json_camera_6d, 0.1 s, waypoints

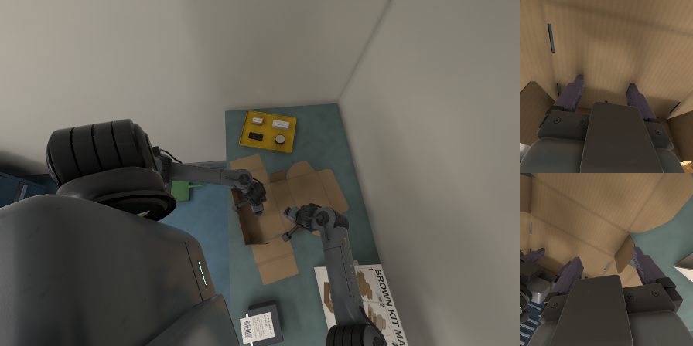R 149 194 855, -4 25 97, 82 57 -12, 94. L -19 152 975, 0 36 93, 29 89 -35, 80. Base. Head 66 69. Camera 1778, 0 -36 -93
{"right": {"position": [0.149, 0.194, 0.855], "rotation": [0.578, -0.785, 0.222, 0.815, 0.568, -0.115], "gripper": 0.094}, "left": {"position": [-0.019, 0.152, 0.975], "rotation": [0.958, -0.268, 0.103, 0.287, 0.892, -0.349], "gripper": 0.080}, "base": [0.000, 0.000, 0.000], "head": [1.153, 1.200]}

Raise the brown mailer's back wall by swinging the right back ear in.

{"right": {"position": [0.153, 0.211, 0.851], "rotation": [0.263, -0.920, 0.290, 0.965, 0.257, -0.058], "gripper": 0.094}, "left": {"position": [-0.019, 0.156, 0.986], "rotation": [0.958, -0.271, 0.096, 0.288, 0.891, -0.352], "gripper": 0.080}, "base": [0.000, 0.000, 0.000], "head": [1.137, 1.200]}
